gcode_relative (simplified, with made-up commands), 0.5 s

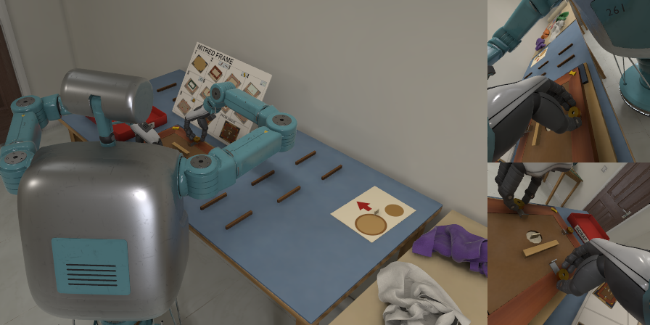R 585 -167 54, 0 0 -100, 40 91 0, 25, tips 14 26 125, 24 67 126, 6 66 125. L 444 -26 52, 0 1 -100, 39 92 1, 25, tips 16 -26 125, 24 -66 125, 7 -66 126. Base. Camera -851 -381 973, 81 3 -58, 3 -100 0

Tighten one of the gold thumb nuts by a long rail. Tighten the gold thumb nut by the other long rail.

T1 G91 G1 X0.4 Y0.1 Z0.3 A0.4 B0.0 C45.9 S25.7
T1 M100 (middle) 0.0 0.6 1.0
T2 G91 G1 X0.0 Y-0.3 Z-1.2 A0.3 B-0.4 C46.0 S25.6
T2 M100 (thumb) -1.1 -0.1 0.0
T2 M100 (index) 0.0 -1.1 0.0
T2 M100 (middle) 0.0 -0.9 0.0
